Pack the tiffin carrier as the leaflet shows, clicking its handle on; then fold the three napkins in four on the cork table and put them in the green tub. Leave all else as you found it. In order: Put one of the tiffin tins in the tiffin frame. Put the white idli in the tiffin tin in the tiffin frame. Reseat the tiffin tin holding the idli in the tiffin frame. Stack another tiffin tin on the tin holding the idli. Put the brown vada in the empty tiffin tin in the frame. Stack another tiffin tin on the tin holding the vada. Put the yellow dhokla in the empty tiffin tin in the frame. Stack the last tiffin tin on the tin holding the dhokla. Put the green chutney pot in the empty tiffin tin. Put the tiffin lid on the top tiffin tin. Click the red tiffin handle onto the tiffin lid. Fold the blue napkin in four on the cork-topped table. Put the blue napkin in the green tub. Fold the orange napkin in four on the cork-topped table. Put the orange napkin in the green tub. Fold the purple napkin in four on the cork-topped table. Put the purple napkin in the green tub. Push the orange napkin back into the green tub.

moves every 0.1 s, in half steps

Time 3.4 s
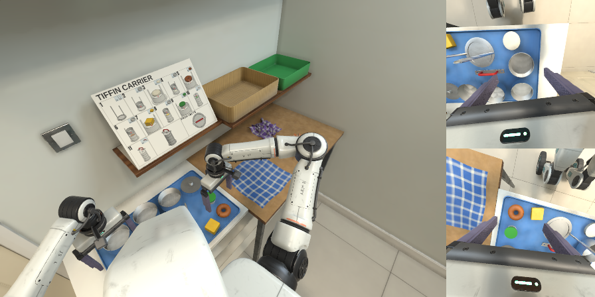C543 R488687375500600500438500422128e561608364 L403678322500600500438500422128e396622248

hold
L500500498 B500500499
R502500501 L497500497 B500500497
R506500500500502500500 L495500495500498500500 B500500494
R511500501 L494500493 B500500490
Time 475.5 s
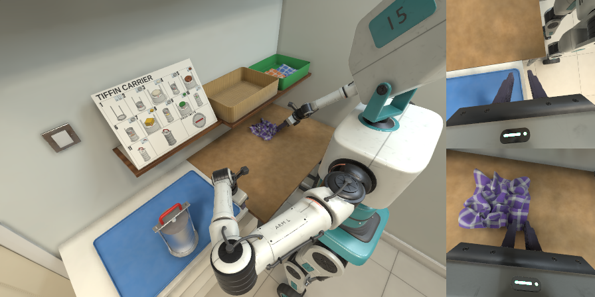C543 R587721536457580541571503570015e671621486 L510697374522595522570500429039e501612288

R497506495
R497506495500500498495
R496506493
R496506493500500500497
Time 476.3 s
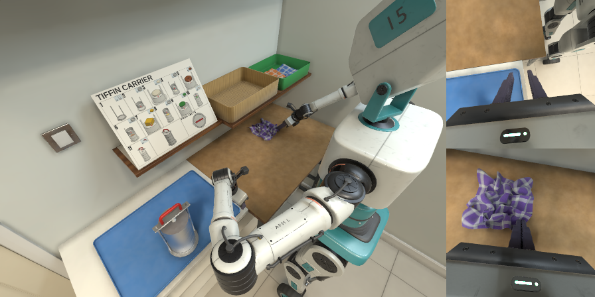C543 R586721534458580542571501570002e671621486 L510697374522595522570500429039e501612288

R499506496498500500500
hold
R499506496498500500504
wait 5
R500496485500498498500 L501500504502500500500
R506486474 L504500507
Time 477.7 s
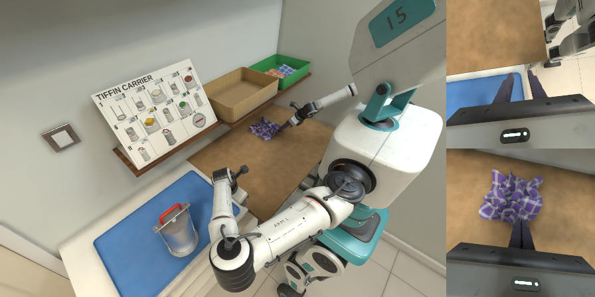C543 R588713523458582538567500574002e679617485 L511697378526593525570500429039e500612289

R501460432493480489500 L509500518507500494500
R497462431493480489500 L509500518506500492500
R497462431493478489500 L509500518506500492500
R495460431493478489500 L509500518507500494500
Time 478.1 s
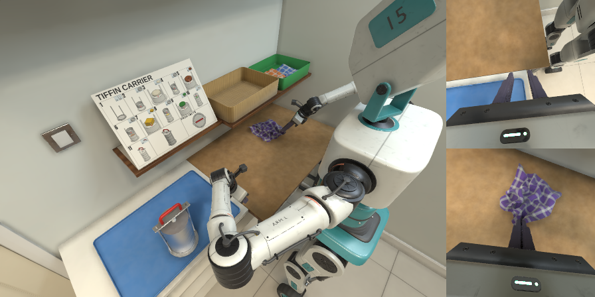C543 R588704507459587528554499584002e683612484 L513697382531590530570500429039e500613291

R494460435493478489500e500474498 L509500518507500494500
R493460440493478489500 L509500518507500494500
R491458447495478489500 L509498518507500494500
R490458453499476488500 L507498521507500494500
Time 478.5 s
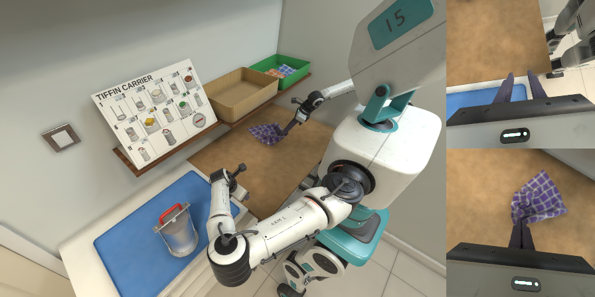C543 R586695494463591517539499592002e682608484 L515697386535587534570500429039e499614292

R489460457501474489500 L509500518507500494500
R488458462501476489500 L509500518505500495500
R487458464501476489500 L509498518507500494500
R487458466501476487500 L509500518506500492500
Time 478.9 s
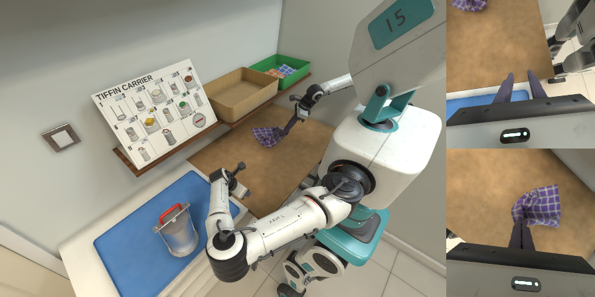C543 R584685485468594512521495598002e678603485 L517697391538584538570500429039e498615294

R487458466501476487500 L509500518506498492500
R487458464501476489500 L509500518507498494500
R489458464500474490500e469468501 L509500518507500494500
R489456466500474490500 L509498518507500494500
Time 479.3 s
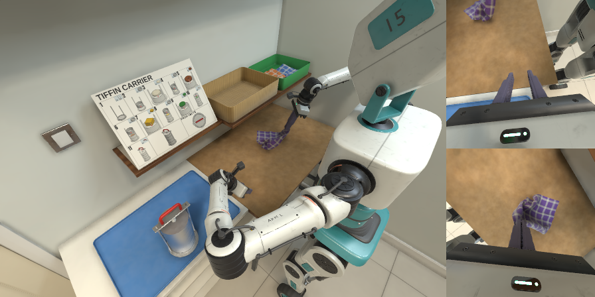C543 R581676477474596507501493600002e671597486 L519697395543580542570500429039e497616296

R489458466501476487500 L507498519507500494500
R487458466501476487500 L509500518507500494500
R487454466501476489500 L509500518507500494500
R488452468501476489500 L509498518505500495500
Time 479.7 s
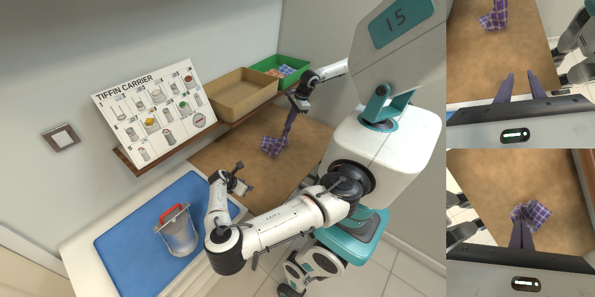C543 R578666469482598504482493598002e663590485 L521697399546576546570500429039e496618298

R484448471504474493500 L509498518505500495500
R483444471505474495500 L509500518506500492500
R481440474507474494500 L509500518506500492500
R480440476507474494500e468462485 L508498516507500494500
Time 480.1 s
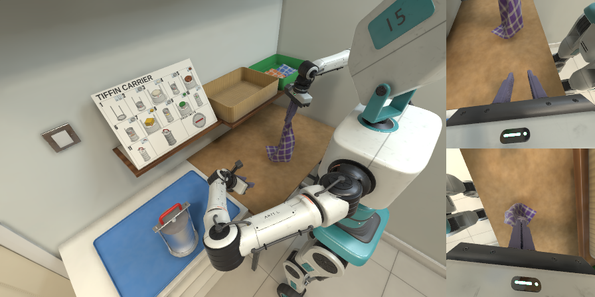C543 R575653463487599505462490592002e655584483 L523696403550571549570499429039e496620301

R480438478505476497500e469464483 L508498516507500494500
R480436476505476497500e471466483 L507498519507500494500
R480438476507474496500 L507498519507500494500
R480438478507474496500 L509498518507500494500
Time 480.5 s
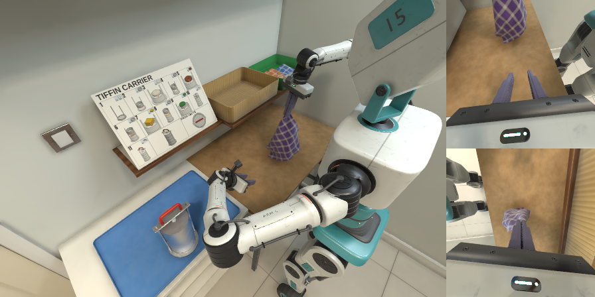C543 R570639458488599507444487582002e648576479 L525696407554566553570500429039e495622303

R483442480505476497500 L508500516505500495500
R485450481505480497500 L506500515505500495500
R488464486505486497500 L505500511
R492476492503490497500 L503500505501500498500
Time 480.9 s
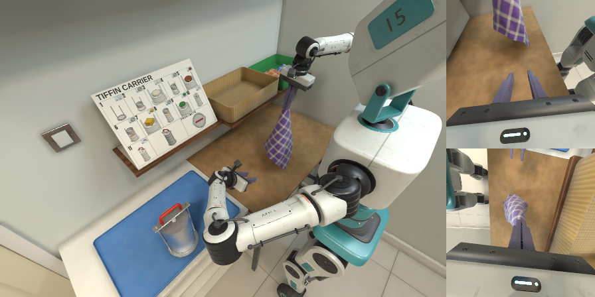C543 R567628454490599510432486572002e642571476 L526696410556562555570500429039e495624305

hold
R500498500
R500500500
L500500500
